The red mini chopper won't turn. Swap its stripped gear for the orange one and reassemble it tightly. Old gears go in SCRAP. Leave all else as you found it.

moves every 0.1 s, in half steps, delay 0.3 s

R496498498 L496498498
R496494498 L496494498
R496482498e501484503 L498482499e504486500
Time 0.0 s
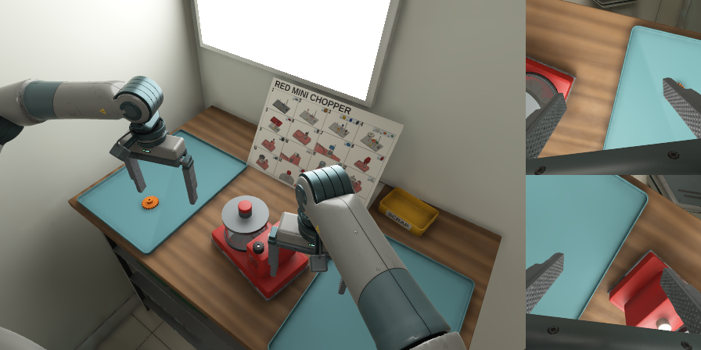C545 R523660336500600500404500527128e543599254 L442655390500600500404500527128e358601397

R498464499e501468503 L498466499e504470500
R499446497e499452502 L499448497e504454500
R497434497e497442503 L497436497e503446497
R496436498e498442504 L496436498e503446497
R496440498e498444504 L496440498e503448499
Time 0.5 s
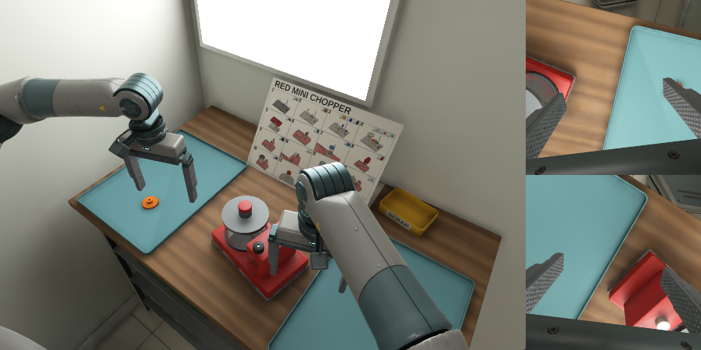C545 R523658337500600500404500527128e543597254 L442653390500600500404500527128e358599396

R498446499e500448504 L496446498e504452502
R498448499e501448503 L498448499e504452502
R498446499e501448503 L499446497e504450502
R496444498e501446503 L497446497e504448502
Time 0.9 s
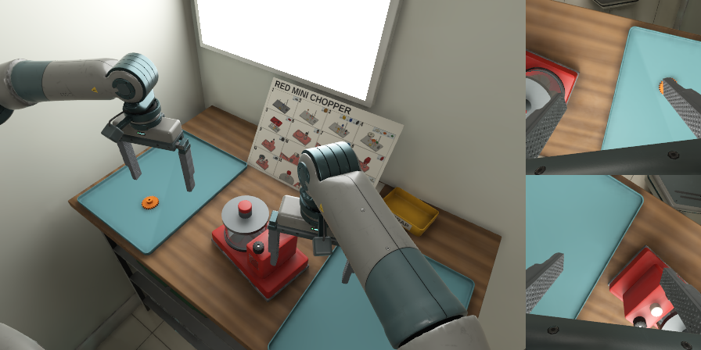C545 R523648336500600500404500527128e542588254 L442643390500600500404500527128e358590396

R496444498e501446503 L497446497e502448501
R496452498e503450503 L496452498e501452503
R498466499e505460504 L496466498e503462503
hold
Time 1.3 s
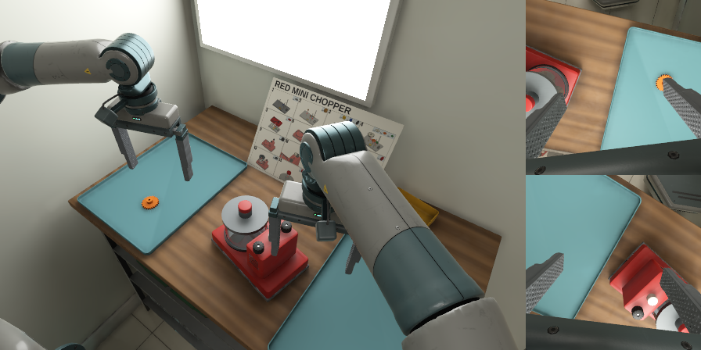C545 R523639336500600500404500527128e542579254 L442634390500600500404500527128e358581396

L498492499
hold
hold
L496496498
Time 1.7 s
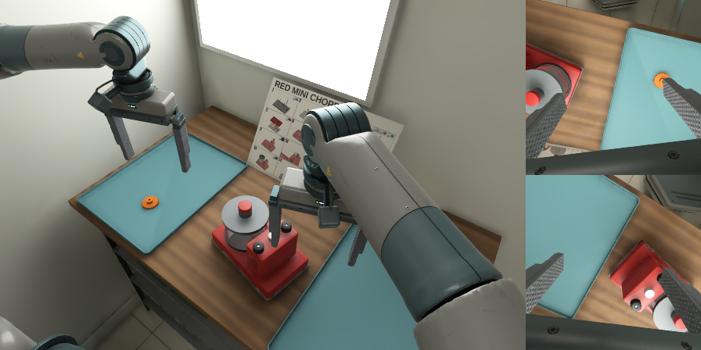C545 R523633337500600500404500527128e543572254 L442628389500600500404500527128e358574397

hold
hold
hold
R497498497500502500500
R498498495500504500500
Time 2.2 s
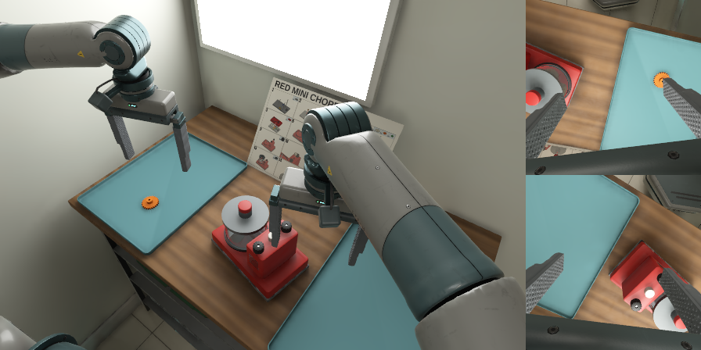C545 R523633337500600500404500527128e543572254 L442628390500600500404500527128e358573397

R501498492502506501500
R502500490502508501500
R505500489503510503500
R505502489503512503500e502510486
R506502487502514505500
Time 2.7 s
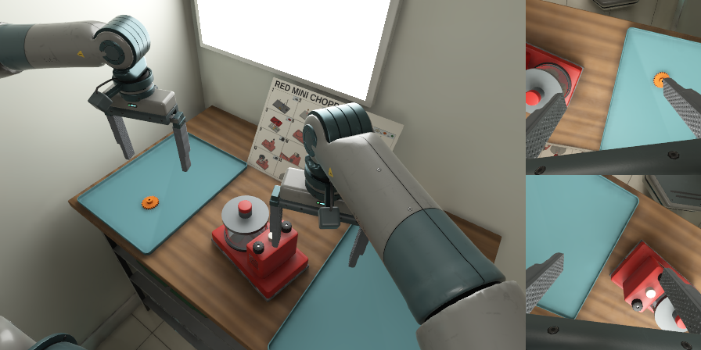C545 R524633336500600500404499529128e543572253 L442628390500600500404500527128e358573397

R507504485502516505500
R507506484502518505500
R507508484502520505500e507524479
R505510483503522508500e506526476
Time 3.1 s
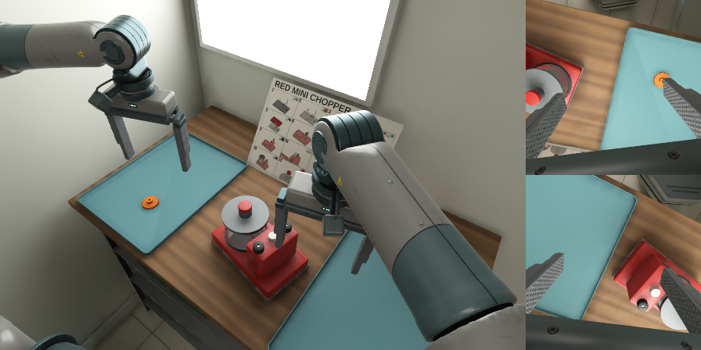C545 R525634334498600502406497535128e544575250 L442628390500600500404500527128e358573397

R505510483503522508500e506528476
R504512482502524510500e508534477
R503514484502524510500e510538478
R502518486501526512500e510540478
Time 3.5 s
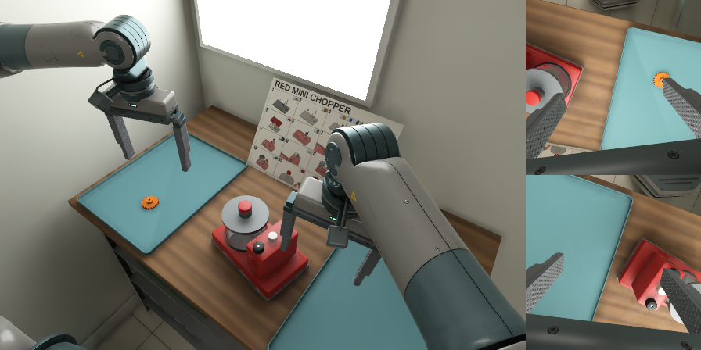C545 R526635332494600504411493545128e545579246 L442627390500600500404500527128e358573397

R501518487501526512500
R498520490501528513500
R495520491502528514500e511550485
R492524494502526516500e514558493
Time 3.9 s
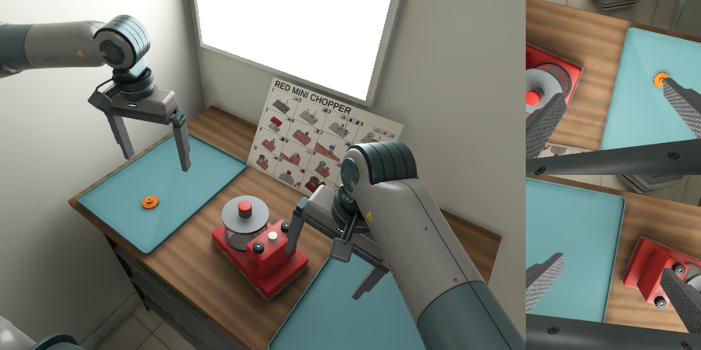C545 R527638329488599507420486559128e546586242 L442627390500600500404500527128e358573397

R488524497500526515500e516562494
R485526500499526517500e514558502
R482524505497524516500e516560507
R479524508497524516500e516562514
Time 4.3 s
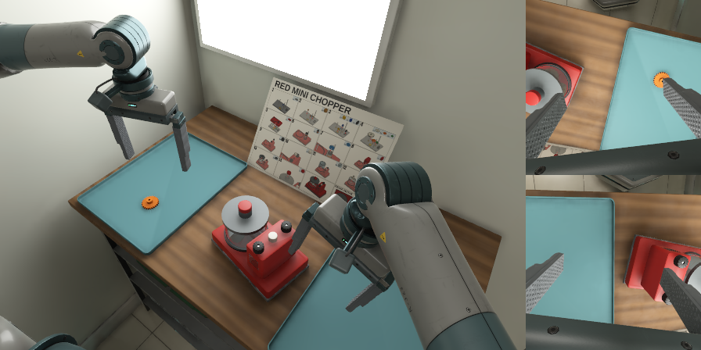C545 R527642328480597511432479570128e548594239 L442627390500600500404500527128e358574397

R475524513497522516500e517564521
R471522516495522515500e517564525
R467520520495520515500e517558531
R465518524493520516500e517554536
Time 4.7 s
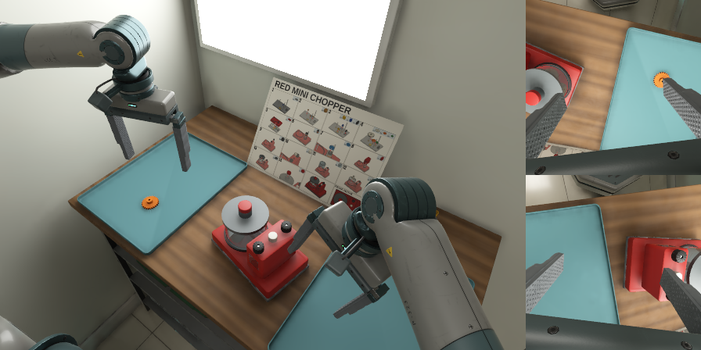C545 R524647329473595513445474580128e550603239 L442628390500600500404500527128e358573397

R462516527493518515500e517552545
R461514529492518514500
R458510530491516511500
R456508531489514510500e513536558 Le504502500
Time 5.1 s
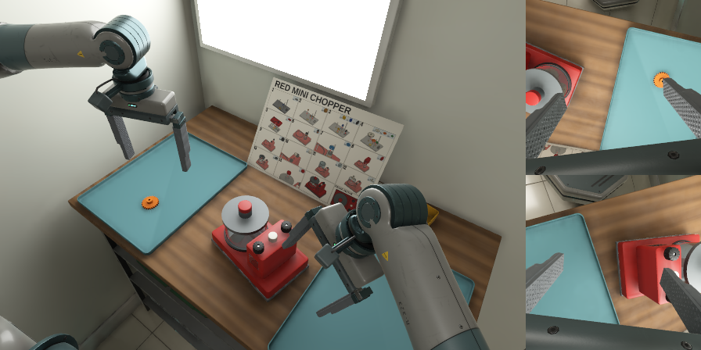C545 R520651333465593514458472586128e553613243 L442627390500600500404500527128e358574397

R454504534490514509500e512528562
R451500535488514508500e512520567
R451498537487516505500e508512569 Le504500500
R455498532486518502500e507506567
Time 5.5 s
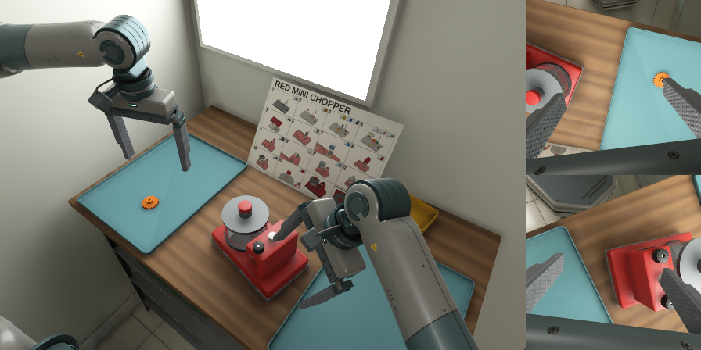C545 R514653338460591512468474591128e555620251 L442627390500600500404500527128e358574397

R458496531485520500500e505498563 Le505502498
R460496530483524499500e504490561 Le507502499
R463494529484526497500e500484559
R467492529484528497500e499478556 Le504502500
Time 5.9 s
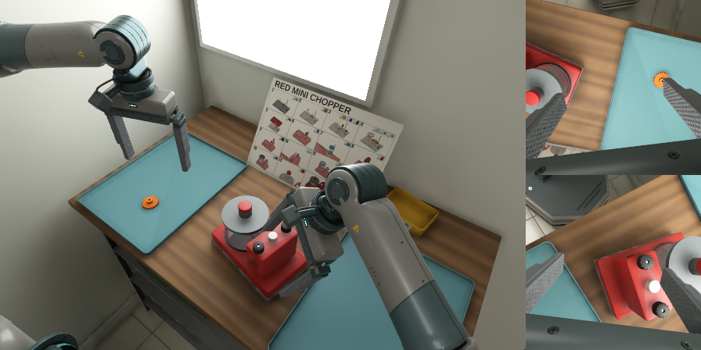C545 R507653344459591509476479595128e557623262 L442628390500600500404500527128e358573397

R469492526483528495500e498474554
R472490525484528493500e497468551
R474488524485528489500e496462549
R478488521485528489500e493462550
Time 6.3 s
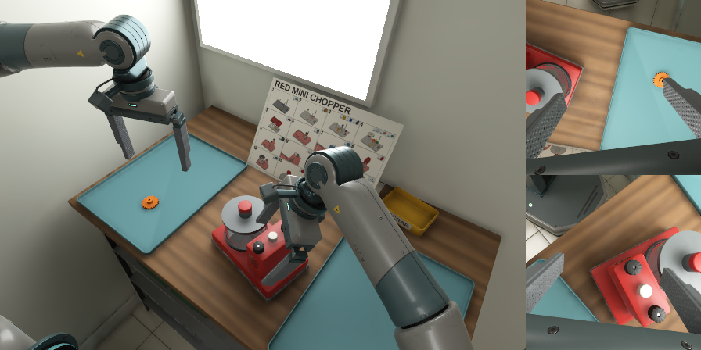C545 R500652350461592506492491599128e557620271 L442627390500600500404500527128e358573396

R481488518486528487500e493462545
R484486517488530488500e491458540
R487486514489530486500e489450535
R490484513489530484500e488448532
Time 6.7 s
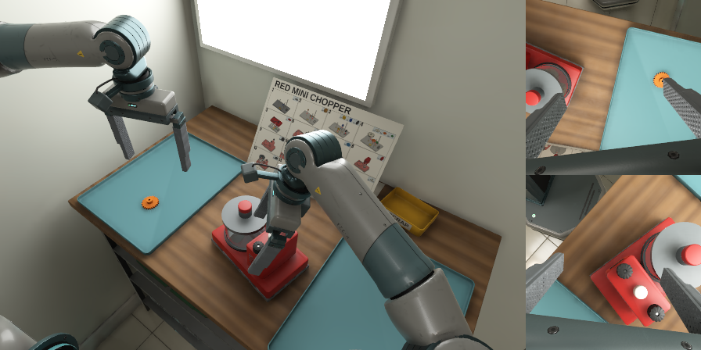C545 R497651354467594503508500600128e557615280 L442627390500600500404500527128e358573396

R492484512491528485500e487448529
R493484510492528483500e489452526
R497484507494528484500e488456521
R499484506494528484500e487454518
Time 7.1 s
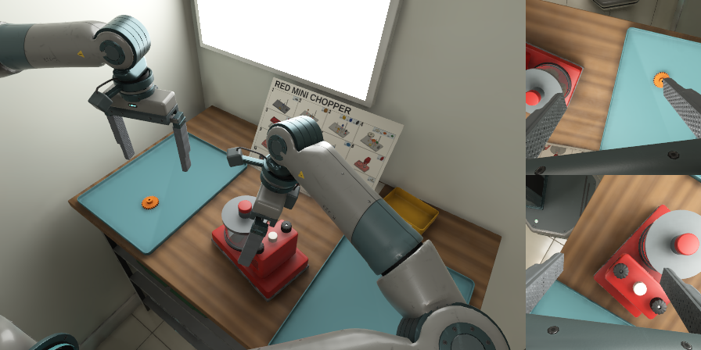C545 R495649356475597501526506596128e555607286 L442628390500600500404500527128e358573396

R502484505496526485500e487456514
R503482503495526487500e486454511
R504484502497524488500e485456509
R505484502497522488500e488462508
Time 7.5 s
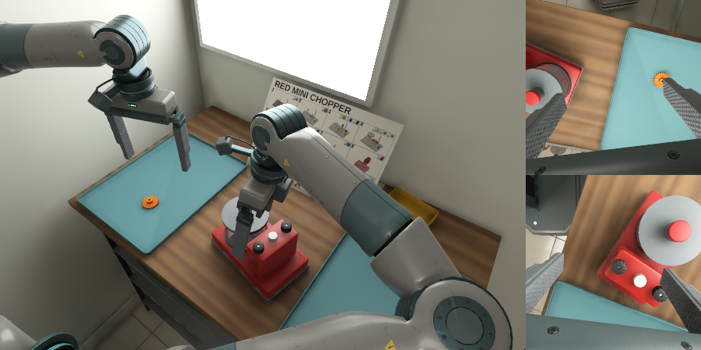C545 R495647358484599500542507591128e553599289 L442627390500600500404500527128e358573396

R505484502499522488500e489466506
R506484501499520488500e489468506
R504486500500518489500e488468503
R505488498500516491500e488470501
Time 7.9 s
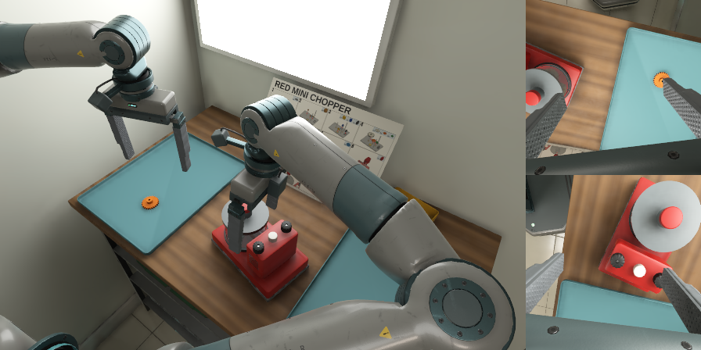C545 R496645359490599500553506585128e551591291 L442627390500600500404500527128e358573396

R503488499500514491500
R503490499499512493500
R503492499501508494500
R503494499500506496500
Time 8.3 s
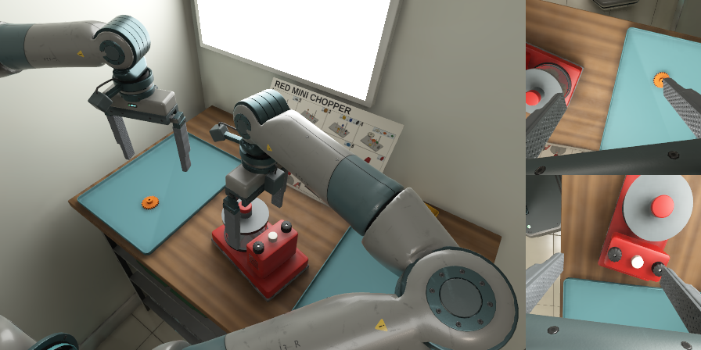C545 R497643359496600500562503578128e549586291 L442628390500600500404500527128e358573396

R501494498501504498500e496492500
hold
hold
hold
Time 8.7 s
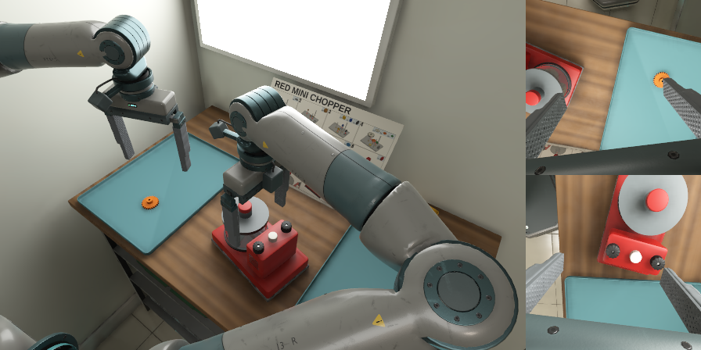C545 R498642359500600500567500574128e548584291 L442627390500600500404500527128e358573396

hold
hold
hold
R495496496
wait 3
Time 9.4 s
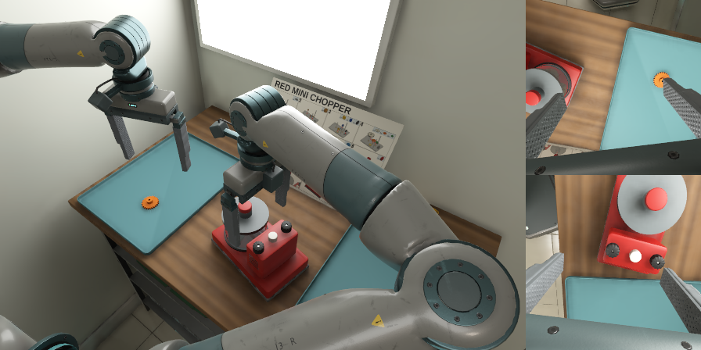C545 R498641359500600500567500574128e548583291 L442627390500600500404500527128e358573396

R496498498
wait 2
R496502498500530500460 L484478491
R496508498500562500460 L471454483
R496516498501598498460e496490500 L453426473
R497520497499620497460e496486498 L440408467
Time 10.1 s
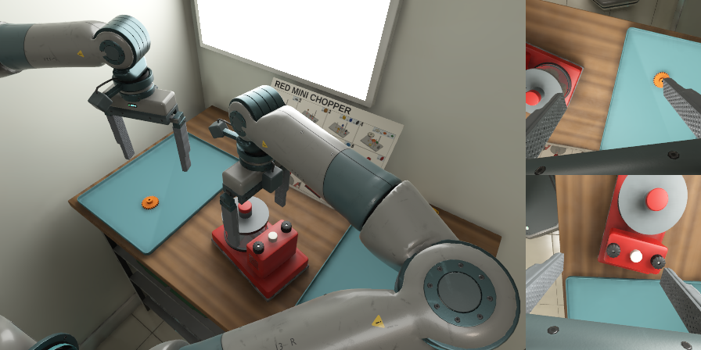C545 R498641359500600500567500574128e548583291 L442627390500600500404500527128e358573396

R496522498500636500460e495484498 L436398463
R496524498500642500481e495486498 L434396462e447428461
R498524499500644500500e495488498 L434396462e448426455
R499524497501644498500e494488499 L434396462e446422445
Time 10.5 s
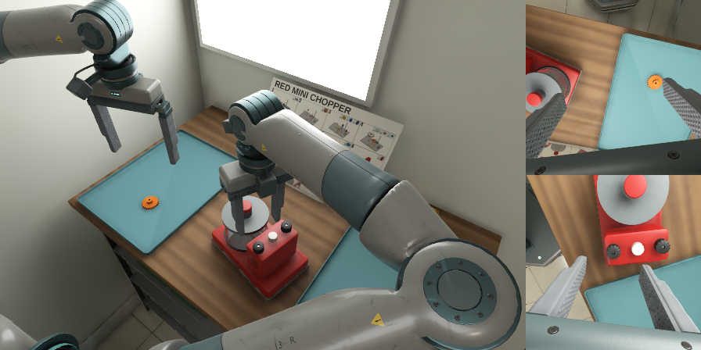C545 R498643359500600500590500544070e547581290 L437620387500600500404500527128e353568394

R496524498501644498500e493486501 L439404464e450430445
R496524498501646498500e493484501 L446416469e459444453
R496524498500646500500e493484501 L458436477
R498524499500644500500 L470454484
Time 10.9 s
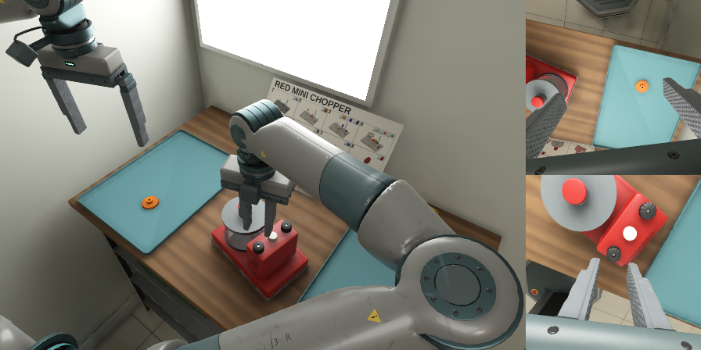C545 R498647359500600500594500466036e546579289 L427603381500600500404500527128e344556388

R498522499500632500500e505514509 L483474490
R498520499500616500500e512532512
R498514499500590500500e511530509
R499510497500562500500
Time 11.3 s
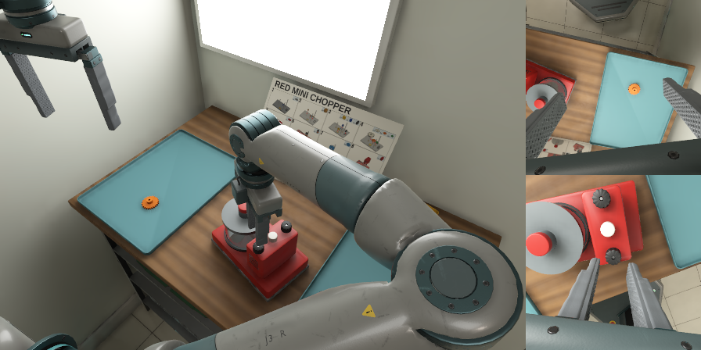C545 R498652359500600500527500404036e545577289 L418589376500600500404500527128e337548381

R496504498500534500500
hold
R496498498
hold
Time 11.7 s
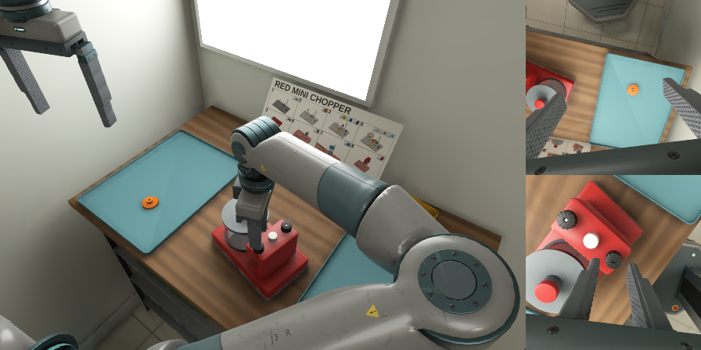C545 R498656359500600500471500404036e547581290 L418587376500600500404500527128e337547380

hold
hold
hold
L493498497
hold
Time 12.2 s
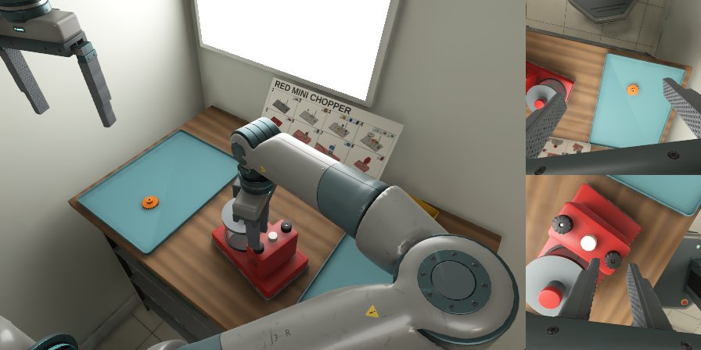C545 R498656359500600500465500406036e547581290 L417587376500600500404500527128e337547380

hold
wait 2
R499522497501502498500
R499544497
R499556497
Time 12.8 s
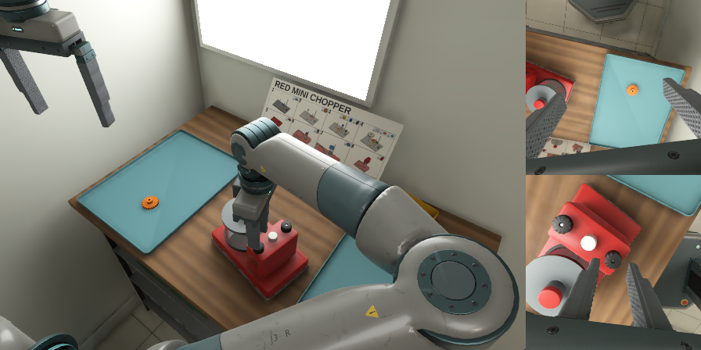C545 R498656359500600500465500406036e547581290 L417587376500600500404500527128e337547380

R498548499
R498530499e507522510
hold
hold
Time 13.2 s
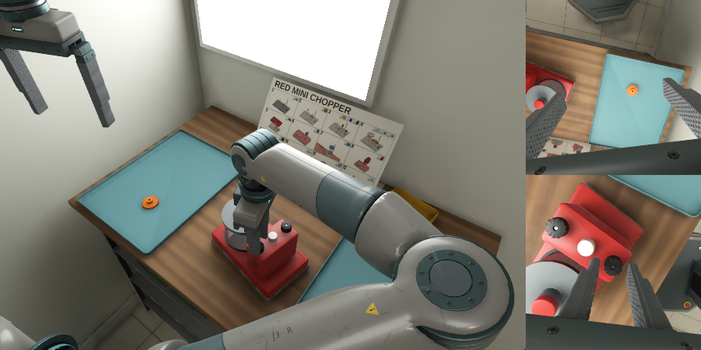C545 R498663359500600500464500407036e548583291 L417587376500600500404500527128e337547380

hold
hold
R496498498500500500479
hold
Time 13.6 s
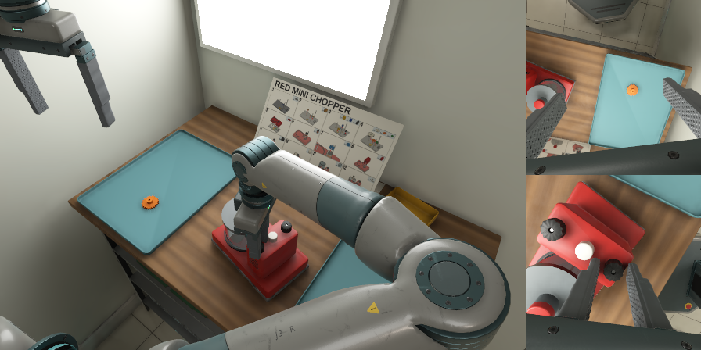C545 R498665359500600500464500407036e548585292 L417587376500600500404500527128e337547380

hold
hold
R498498499500476500500
R498498499500432500500
R498498499500388500500
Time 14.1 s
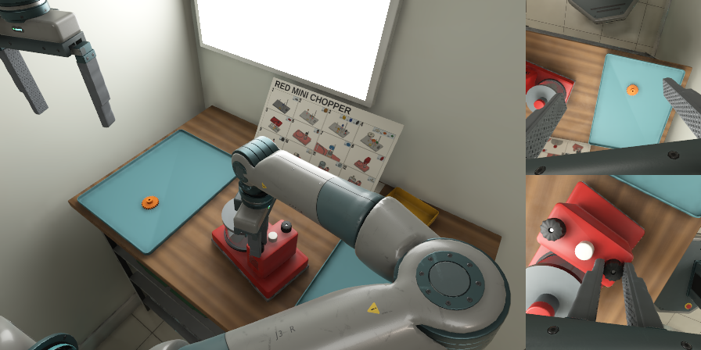C545 R498666359500600500464500407025e549586292 L417587376500600500404500527128e337547380

R498498499500364500500e504516506
R496498498500358500500
R496498498500356500500
R496498498500356500500e505516504
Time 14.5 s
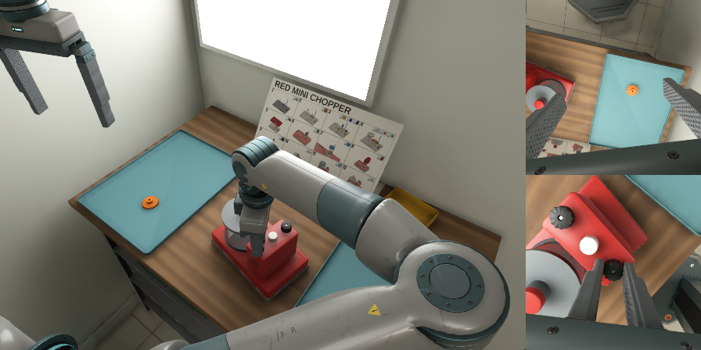C545 R498666359500600500494500400025e549587292 L417587376500600500404500527128e336547380

R496498498500354500500
R497498497500354500500e502512505
R497498497500354500500
R499498497500354500500
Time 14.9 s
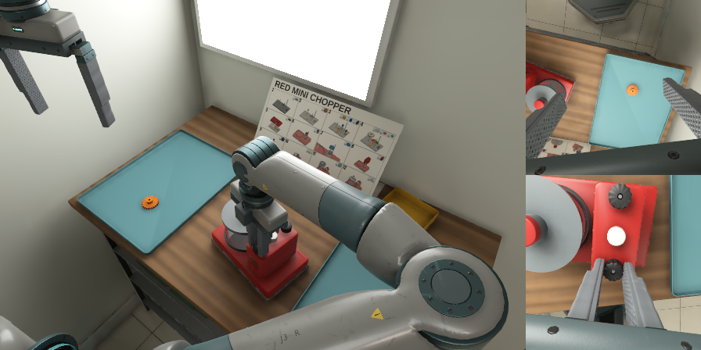C545 R498665359500600500569500428025e550590292 L417587376500600500404500527128e337547380

R499498497500354500500e503514503
R499498497500354500500
R499498497500356500500
R499498497500356500500e502512505
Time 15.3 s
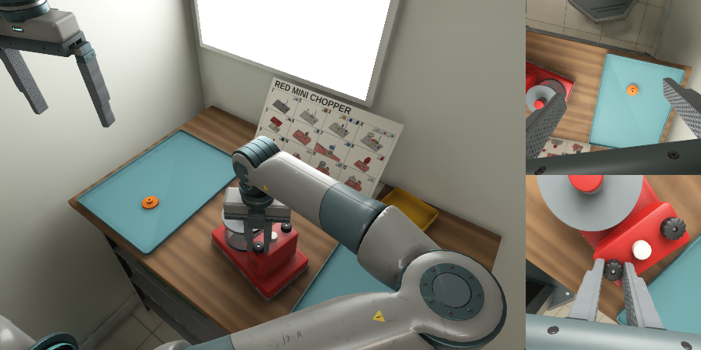C545 R498665359500600500600500493025e551593292 L417587376500600500404500527128e336547380

R499498497500356500500
R499498497500354500500
R499498497500354500500e499508506
R498498499500354500500
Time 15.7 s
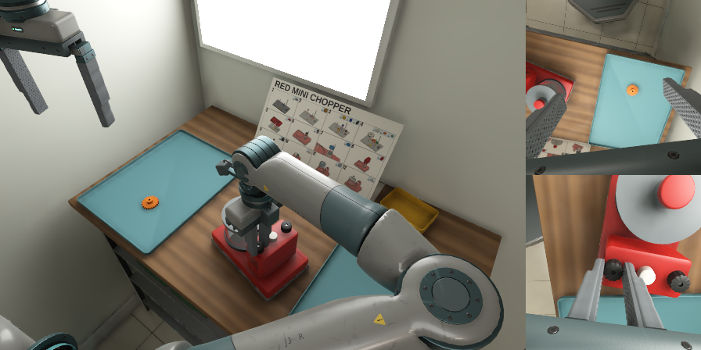C545 R498665359500600500572500569025e551595293 L417587376500600500404500527128e337547380

R498498499501354498500
R498498499500354500500e502512505
R498498499500356500500
R498498499500356500500
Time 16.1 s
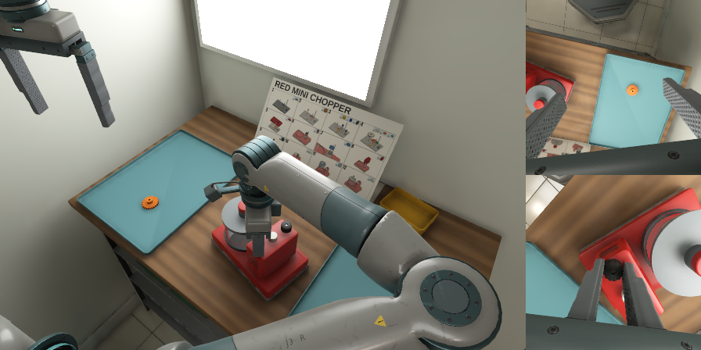C545 R498665359500600500486500599025e552596293 L417587376500600500404500527128e337547380

R498498499500356500500e503510503
R498498499500354500500
R498498499500354500500
R498498499500380500500e501506503
